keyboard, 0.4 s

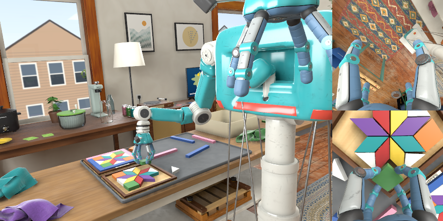R -130 423 1092, -3 98 -17, -56 13 82, 42, tips 0 -28 123, 28 0 123, 0 28 123, -27 0 123. L 140 31 323, 0 100 -1, -59 1 81, 126, tips 0 73 123, 73 0 123, 0 -73 123, -73 0 123. Base. Camera 479, -1 18 98, 100 7 0

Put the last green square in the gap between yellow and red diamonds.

R> a2 f6 x15
